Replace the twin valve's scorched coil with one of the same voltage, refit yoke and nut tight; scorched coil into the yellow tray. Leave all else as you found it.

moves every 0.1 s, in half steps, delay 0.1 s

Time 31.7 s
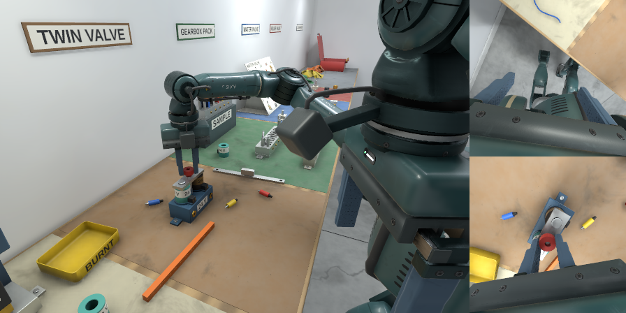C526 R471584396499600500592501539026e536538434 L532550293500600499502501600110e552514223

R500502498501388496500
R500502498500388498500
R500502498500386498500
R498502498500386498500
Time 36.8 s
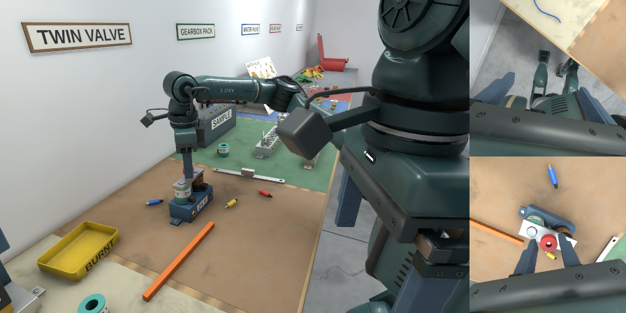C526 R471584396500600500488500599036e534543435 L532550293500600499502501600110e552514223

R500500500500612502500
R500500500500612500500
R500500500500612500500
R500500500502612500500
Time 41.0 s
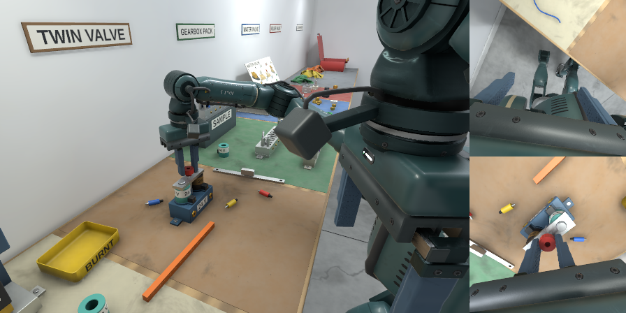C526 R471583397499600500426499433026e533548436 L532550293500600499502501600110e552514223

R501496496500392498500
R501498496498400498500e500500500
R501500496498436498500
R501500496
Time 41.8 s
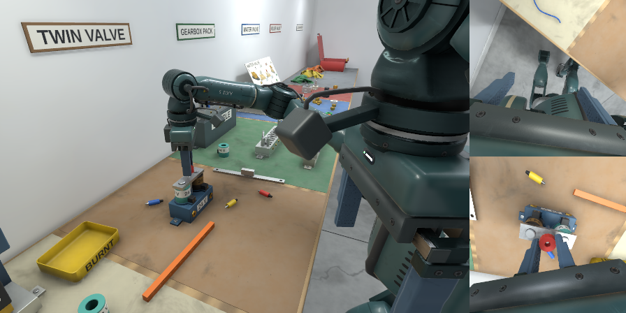C526 R471583397500600500504500400026e532548435 L532550293500600499502501600110e552514223

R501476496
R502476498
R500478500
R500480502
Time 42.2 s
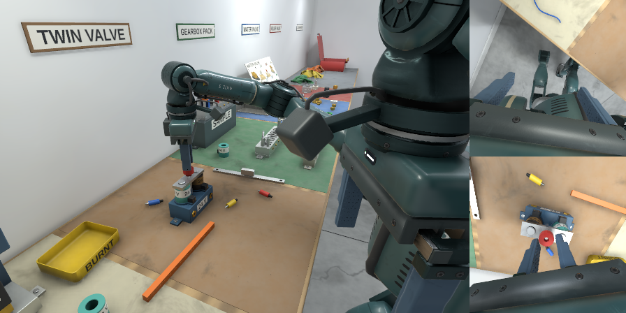C526 R472578396500600500504500400028e531547434 L532550292500600499502501600110e552514223

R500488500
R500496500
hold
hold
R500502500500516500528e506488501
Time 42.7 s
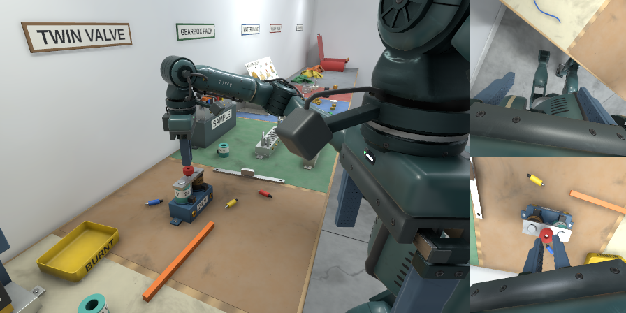C526 R471576396501600500504500400017e531546433 L532550293500600499502501600110e552514223

R500504500500532500500
R500508500500538500500
R500514502500540500500e505498503
R500518502500540500500
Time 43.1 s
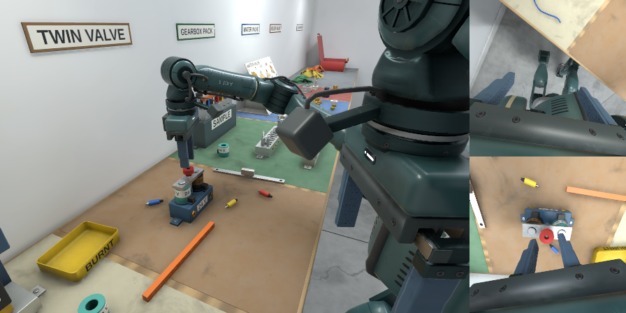C526 R471576396501600500485500401039e532544433 L532550292500600499502501600110e552514223

R502518502500538500500
R500520500500538500500
R500520502502538500500
R500518500502538500500
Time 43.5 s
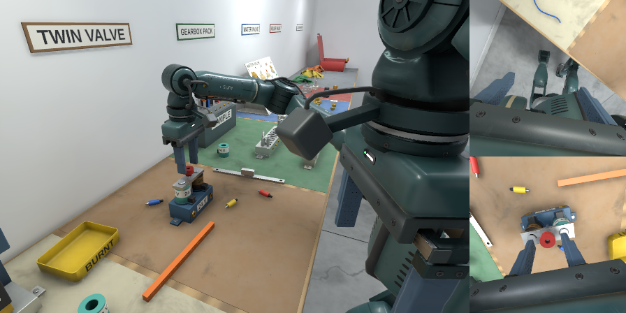C526 R471581396501600500457500410045e533545434 L532550293500600499502501600110e552514223

R500514500500536500500
R500508502500524500500
hold
hold
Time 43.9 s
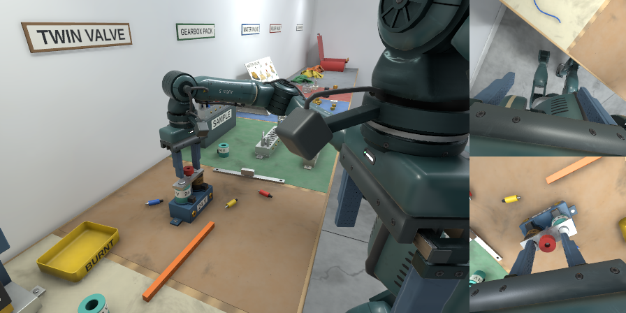C526 R471583396501600500437501423045e533546435 L532550293500600499502501600110e552514223

R500498500500500500472
hold
hold
hold
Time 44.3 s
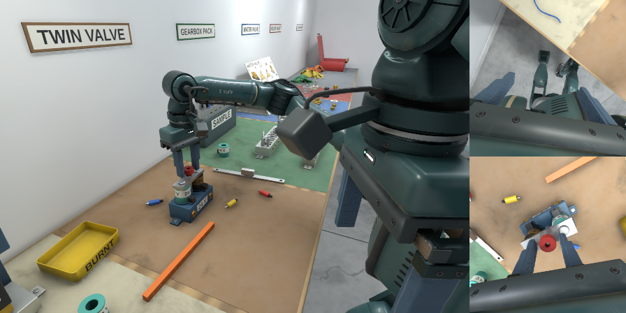C526 R471583397501600500436501423035e533546435 L532550293500600499502501600110e552514223

hold
hold
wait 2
R500498500500462500500
R500498500498426500500
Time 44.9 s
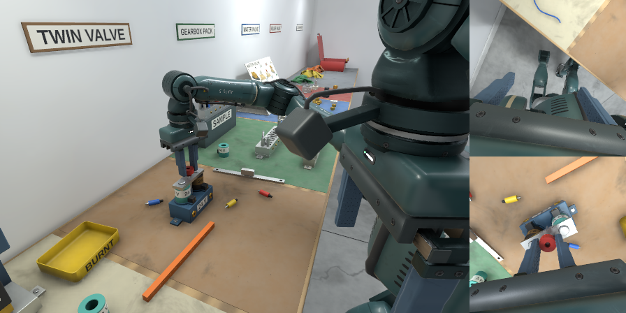C526 R471583397501600500436501423027e533546435 L532550293500600499502501600110e552514223

R500496498498410500500e500500500
R500496498500408500500
R500496498500404500500
R500496500500412500500
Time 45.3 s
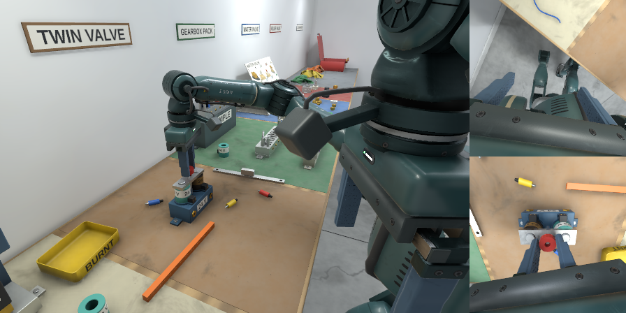C526 R471583397500600500489500401028e533546435 L532550293500600499502501600110e552514223

R500496500500444500500
hold
hold
hold
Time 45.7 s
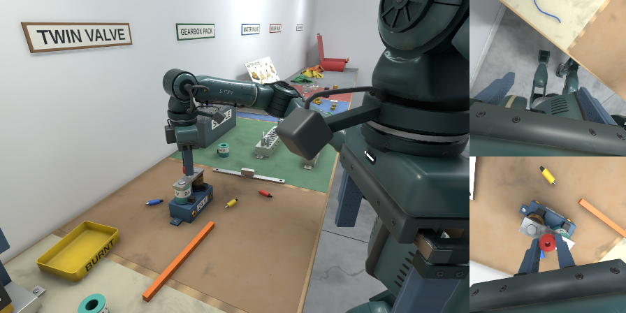C526 R471582397500600500531500405026e532547435 L532550293500600499502501600110e552514223

R500492500
R500482500
R500476500
R500478500
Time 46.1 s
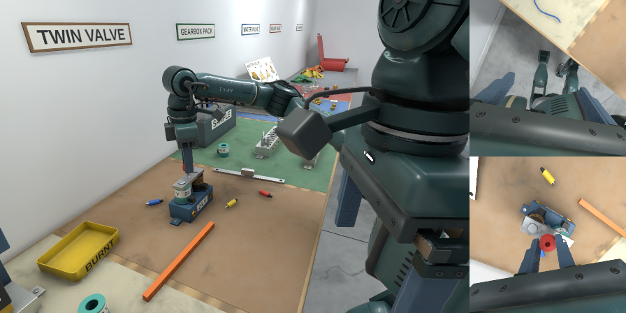C526 R471580397500600500530500405026e532547435 L532550293500600499502501600110e552514223

R500478500
R500480498
R500486498
hold
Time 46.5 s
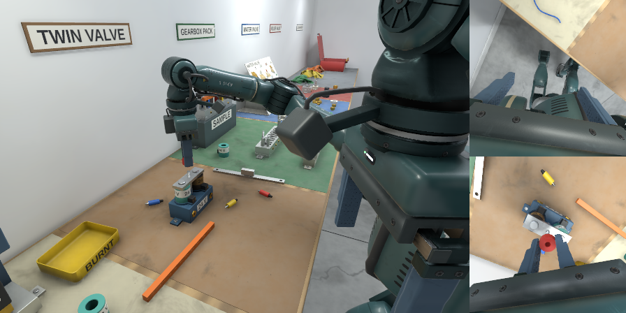C526 R471576396500600500530500405026e532545434 L532550293500600499502501600110e552514223

hold
hold
R509502518500512500500
R517502538500526500500
R520500551500534500500
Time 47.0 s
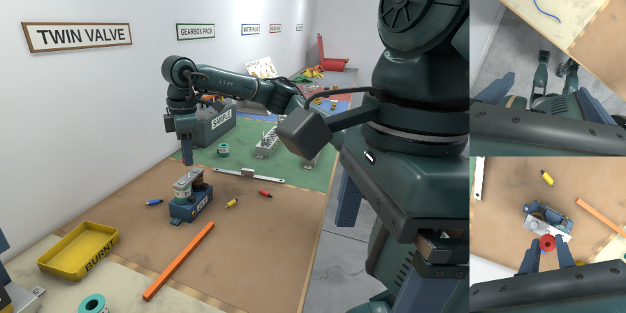C526 R473576399500600500525500403026e534545436 L532550292500600499502501600110e552514223

R522500551500536500500e531500529
R524500552500538500500e535500530
R524500554500538500500
R522504551500536498500
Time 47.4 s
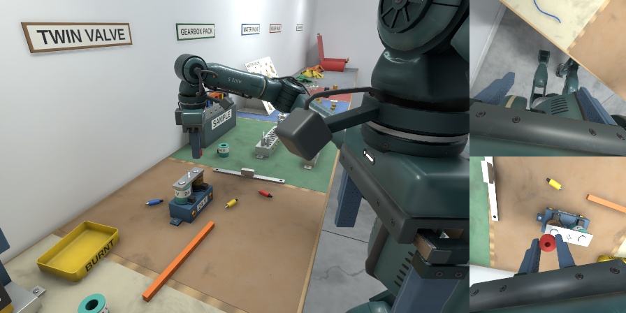C526 R477576409500600500501500400026e540546441 L532550292500600499502501600110e552514223

R521508547500536498500
R518514540500538500500
R517520536502538500500
R514526531502536500500
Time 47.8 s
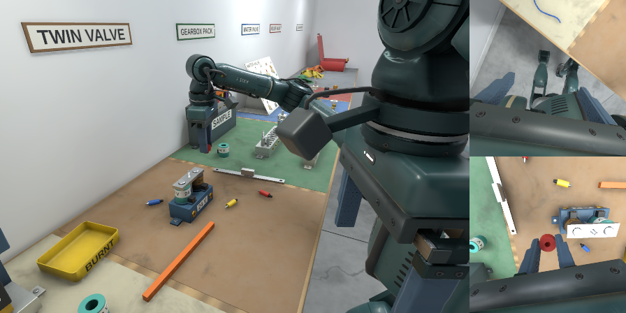C526 R481577419501600499474500404026e546548446 L532550293500600499502501600110e552514223

R509532524500536500500
R507538518500538500500
R506544511500538500500
R505550507500536502500
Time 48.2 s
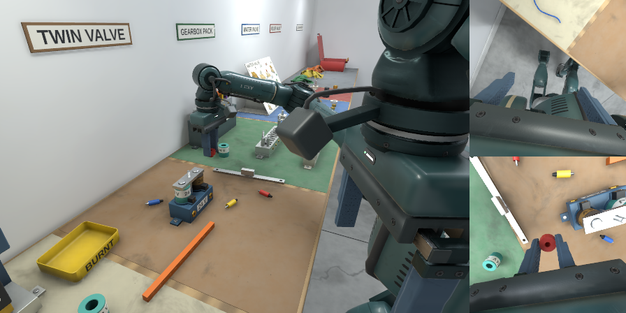C526 R484584424501600500448500415026e550552450 L532550293500600499502501600110e552514223

R504556503500536502500
R502558500500536500500e511514508
R500558500500536500500e507510506
R500558500500526500500
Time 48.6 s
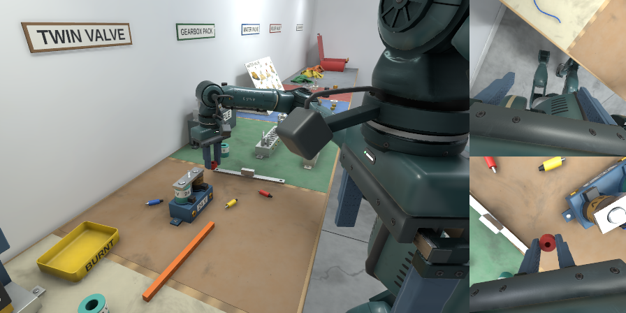C526 R484596425500600500427500432026e553555452 L532550293500600499502501600110e552514223

R500558500500514500500
R500542500
R500526500
R500514500
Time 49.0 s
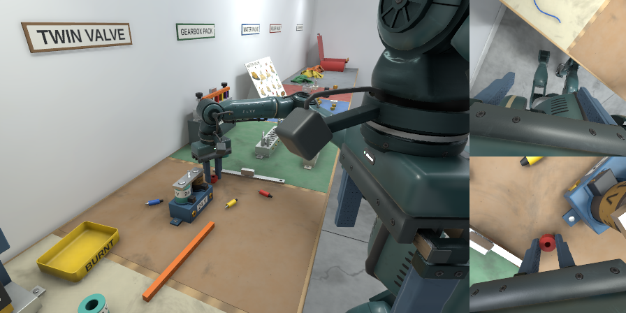C526 R484607425500600500418500442026e553558453 L532550293500600499502501600110e552514223

R500510500
hold
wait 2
R500500500
hold
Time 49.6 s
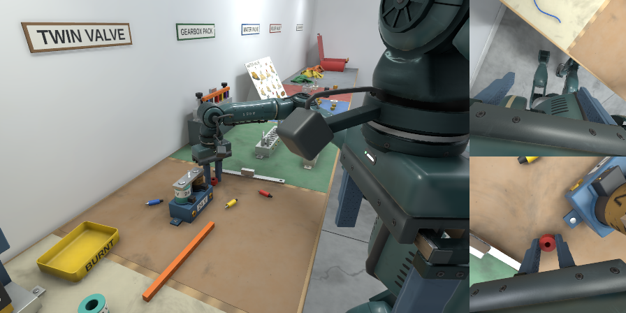C526 R484609425500600500418500442026e553559453 L532550292500600499502501600110e552514223

hold
hold
R500500500500500500510
hold
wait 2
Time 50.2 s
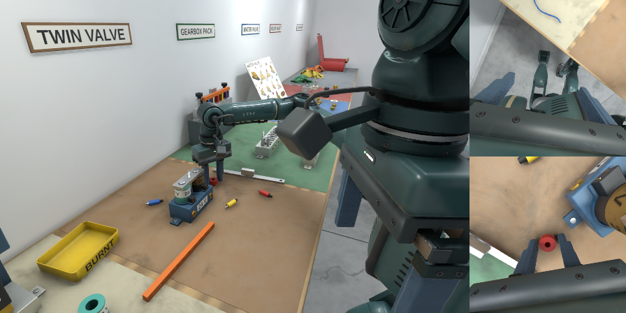C526 R484609425500600500418500442036e553559453 L532550293500600499502501600110e552514223

R500494500500500500516
R500476500500502500500
R500456500500508500500
R500442500500520500500
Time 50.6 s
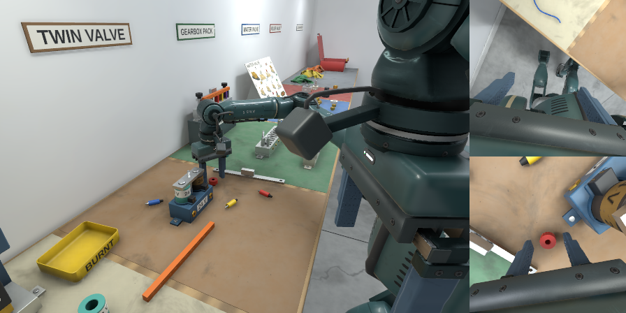C526 R484606425500600500418500443052e553558453 L532550293500600499502501600110e552514223

R498434500502530500500
R498432500502536500500
R499434496500536500500
R496440491500536500500
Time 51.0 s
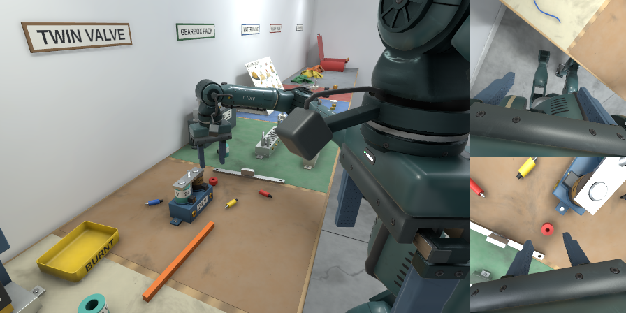C526 R484592425500600500407500463052e552555452 L532550293500600499502501600110e552514223

R493448486500536500500
R488456477500536500500
R486466469500536500500e478472479
R482476460500534500500
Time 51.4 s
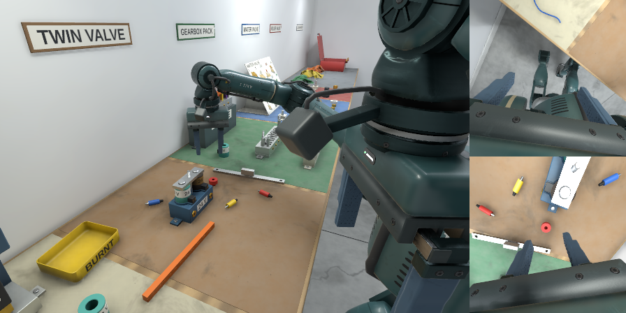C526 R482581421500600500401500489052e549550449 L532550293500600499502501600110e552514223

R477484450500534500500
R475492444500536500500
R474496440500536500500
R472498437502536502500
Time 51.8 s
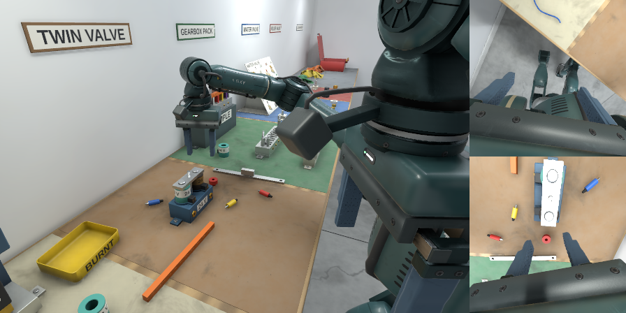C526 R477578409500600500402500518052e540545441 L532550293500600499502501600110e552514223

R474500440502534502500
R476500446500530500500
R482500460498524500500
R490500480
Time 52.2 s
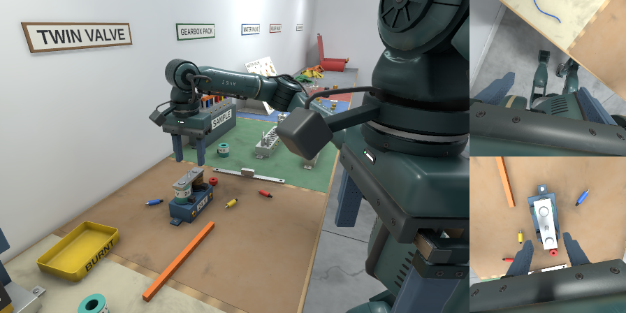C526 R472578398500600500407500538052e535543435 L532550292500600499502501600110e552514223

hold
R500500500
hold
R500504500
R500518500
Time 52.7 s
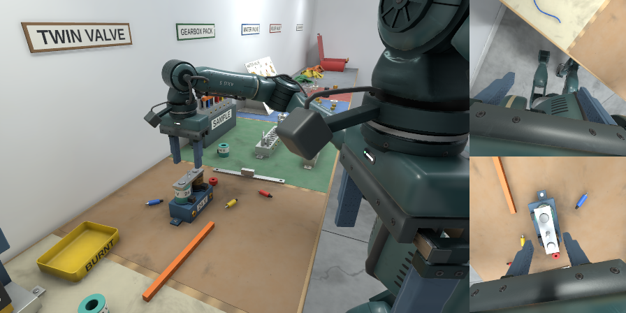C526 R471578396500600500409500541052e533543434 L532550293500600499502501600110e552514223

R500530500
R500534500
R502534502
R502532502e503506507
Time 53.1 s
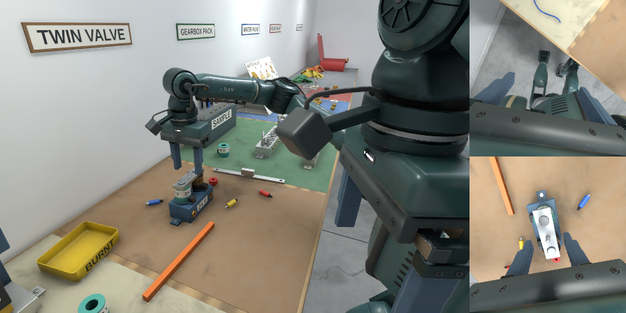C526 R471583396500600500409500541052e533545435 L532550293500600499502501600110e552514223

R500526500
hold
R500504500
R500500500500500500471
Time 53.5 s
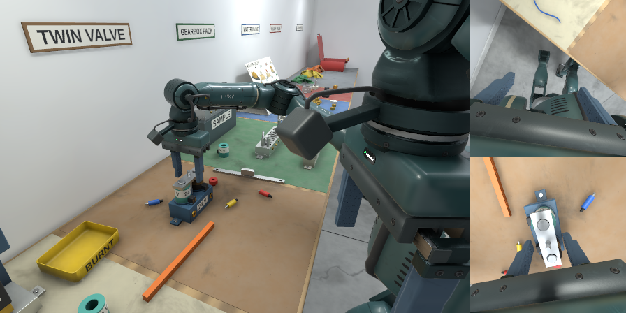C526 R471588396500600500409500541052e534546436 L532550293500600499502501600110e552514223

hold
hold
hold
hold
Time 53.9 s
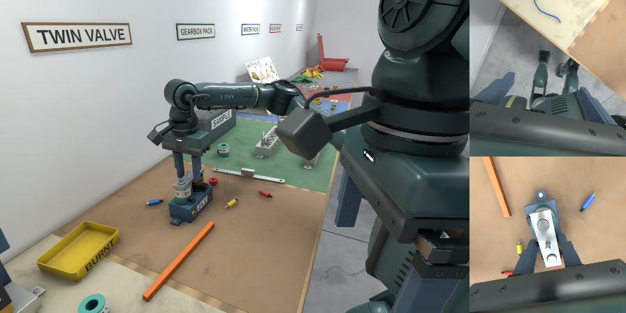C526 R471588396500600500409500541034e534546436 L532550293500600499502501600110e552514223

hold
hold
R500490500500500500492
R500476500
R500466500
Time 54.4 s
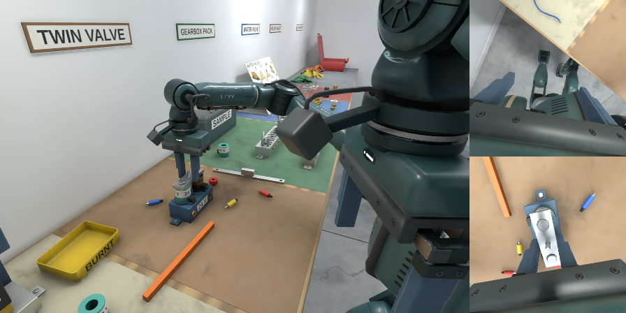C526 R471587397500600500409500541030e534546436 L532550293500600499502501600110e552514223

R500462500
R500462500
R500466500
R500478500
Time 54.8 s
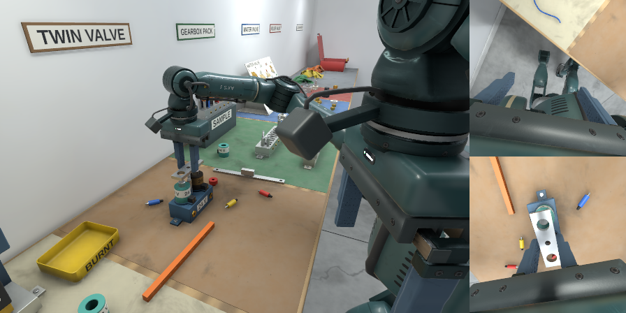C526 R471580397500600500409500541030e534543434 L532550293500600499502501600110e552514223

R500490500
hold
hold
R520500490500496500500
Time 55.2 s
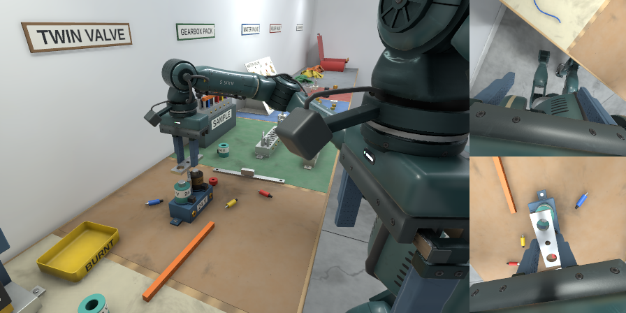C526 R471577397500600500409500541030e533542434 L532550293500600499502501600110e552514223

R545500479500490500500
R570498469500484500500
R585498462500480500500
R592498458500478500500e532496525
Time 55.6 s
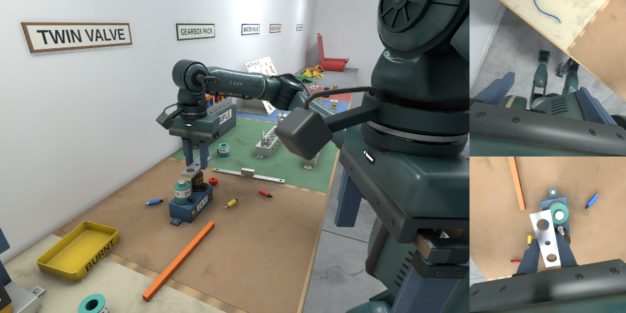C526 R480577393500600500406500534030e537542437 L532550293500600499502501600110e552514223

R595500456498478498500e529494520
R592510458498476498500e523498517
R586526460500476498500e517506516
R565556472500474498500e511520517
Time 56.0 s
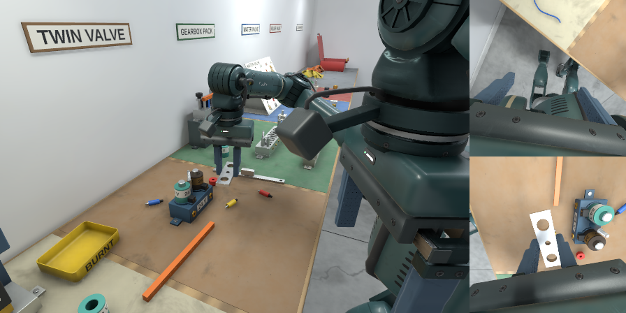C526 R499578384499600500402499518030e543542442 L532550293500600499502501600110e552514223

R538582483498472498500e505530515
R516596493498474498500
R507596497500478500500
R502582500500486500500
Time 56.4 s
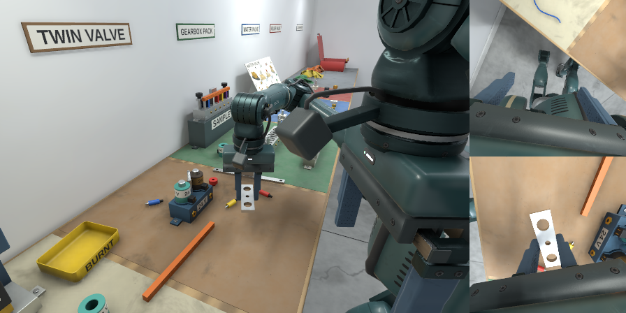C526 R509597380500600500400500497030e544550445 L532550293500600499502501600110e552514223

R502566500
R500542500500498500500
R500522500
R500510500
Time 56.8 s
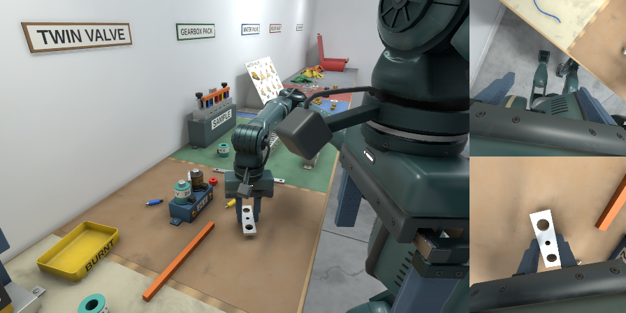C526 R509609380500600500400500492030e543554446 L532550293500600499502501600110e552514223

R500508500
hold
hold
hold
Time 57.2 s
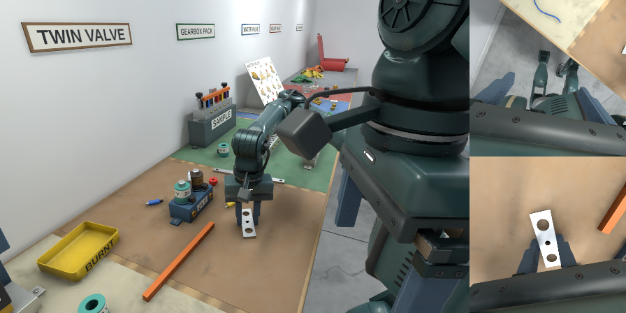C526 R509611379500600500400500492030e543555446 L532550293500600499502501600110e552514223

R500500500
R500502500
R500506500
R500500500
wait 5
R500500500500500500510
hold
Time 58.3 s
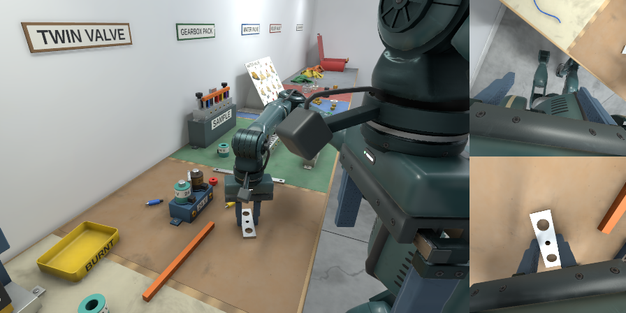C526 R509611379500600500400500492030e543555446 L532550293500600499502501600110e552514223

hold
hold
R500496500500500500526
R500480500498500500500
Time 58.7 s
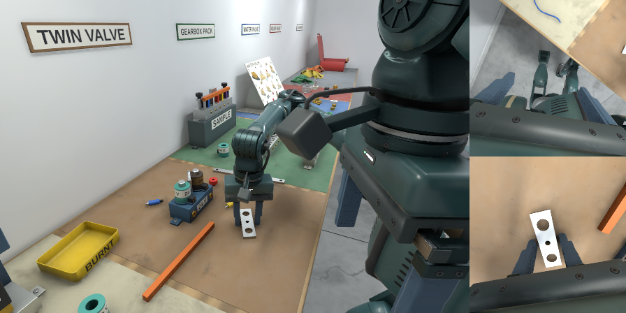C526 R509611379500600500400500492040e543555446 L532550293500600499502501600110e552514223

R500458500496504501500
R500432498490510500500
R499414496484516501500
R497406495480520500500
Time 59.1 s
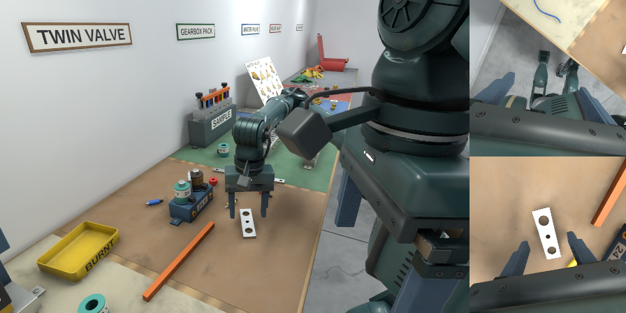C526 R509600379500600495400500497066e546552448 L532550293500600499502501600110e552514223

R494408501478520500500
R480420510475522501500e528488512
R463434523475522503500
R443460537477522503500
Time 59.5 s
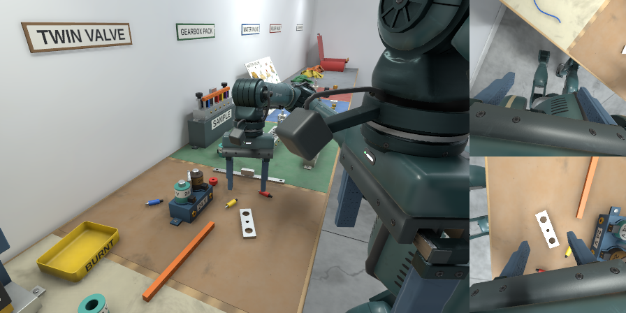C526 R507583380497598480401499511066e550550449 L532550292500600499502501600110e552514223

R427482548479520504500
R419496555481520504500
R419498557480520506500
R421498557480520508500
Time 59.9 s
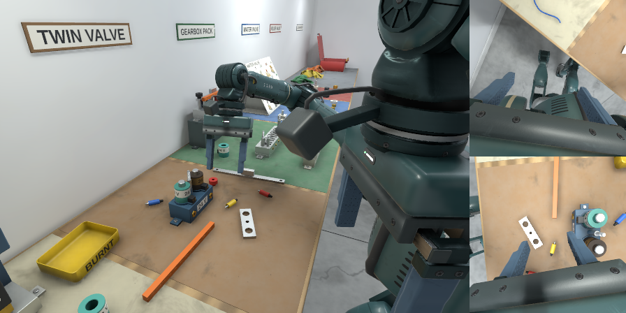C526 R493577389491593465403500526066e553552452 L532550293500600499502501600110e552514223

R422498553480520508500
R436500544484516507500e496502499
R453500531491512504500
R476498518495506503500
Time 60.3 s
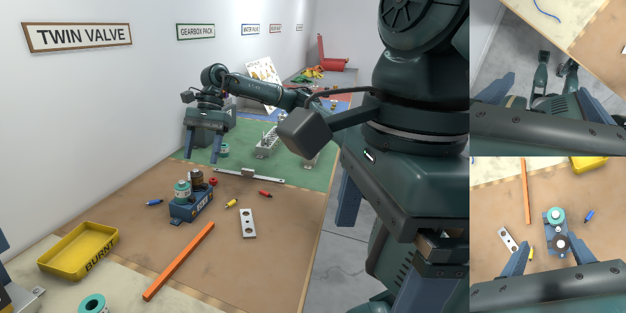C526 R477577400481587454408500539066e553555452 L532550293500600499502501600110e552514223

hold
hold
hold
hold
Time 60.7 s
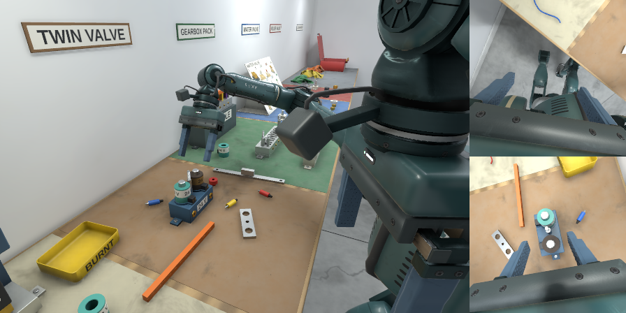C526 R474576403479585452409500541066e553555452 L532550293500600499502501600110e552514223

R500516500
R500532500
R500544498
R500548498
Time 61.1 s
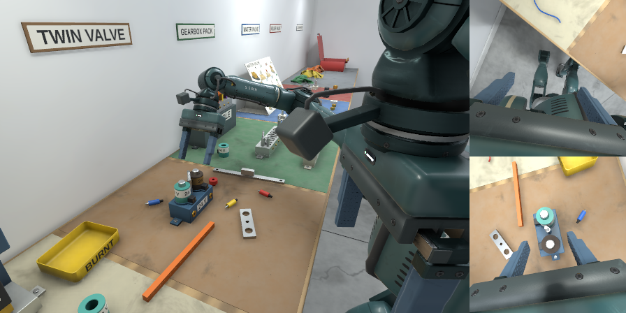C526 R474580403479585453409500541066e553556452 L532550293500600499502501600110e552514223

R500544500
R500538500
R500534500
R502530500
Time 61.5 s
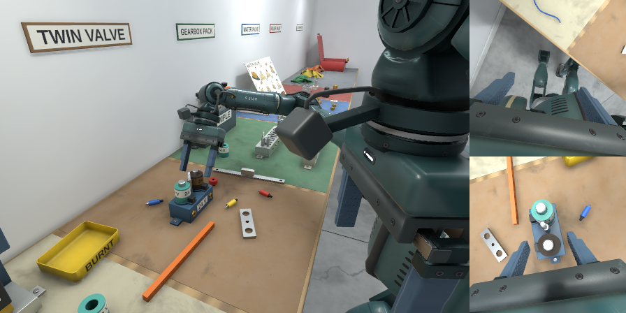C526 R474589402478585453409500541066e554559453 L532550293500600499502501600110e552514223

R502518500
hold
hold
R500500500500500500467
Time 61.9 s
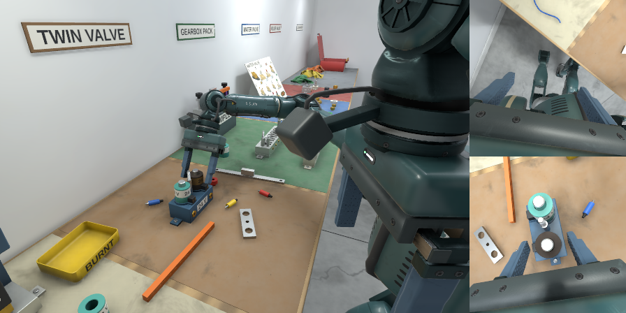C526 R474593402479585453409500541066e555561454 L532550293500600499502501600110e552514223

hold
hold
hold
hold
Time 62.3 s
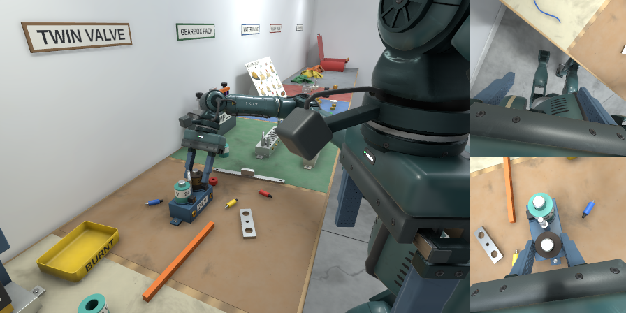C526 R474593403478585453409500541041e555561454 L532550293500600499502501600110e552514223

hold
R500498500
R500484500500500500493
R500470500
R500460500
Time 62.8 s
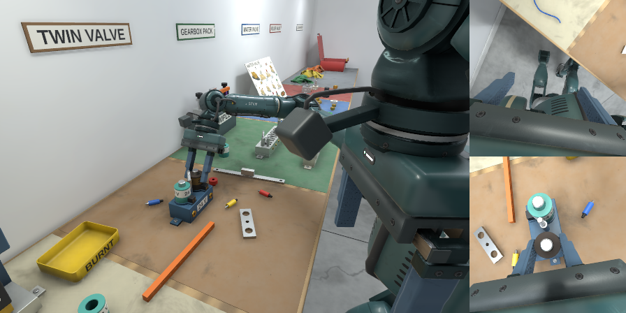C526 R474592403479585453409500541040e555560454 L532550293500600499502501600110e552514223

R500460500
R500458500
R500458500
R500460500
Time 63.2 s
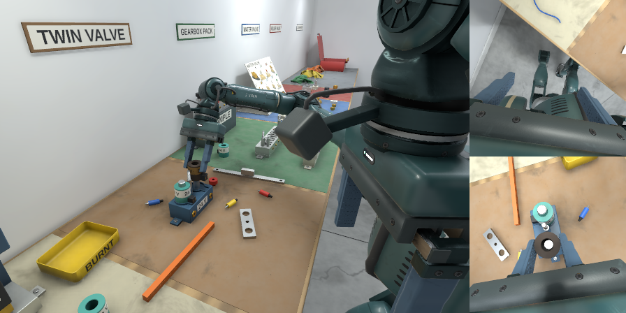C526 R474584403478585453409500541040e554558453 L532550293500600499502501600110e552514223

R500460500
R498460500e493478493
R498466500
R500478500
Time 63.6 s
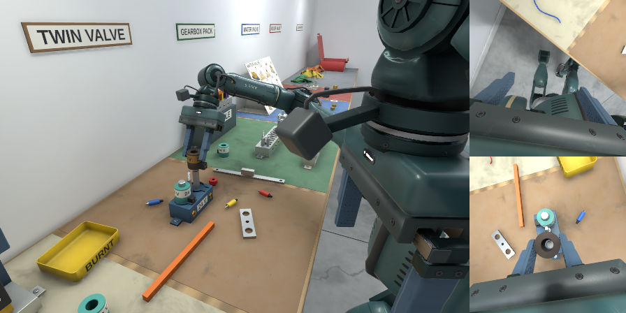C526 R474575403478585453409500541040e552555452 L532550293500600499502501600110e552514223

hold
hold
hold
R484490487500504500500
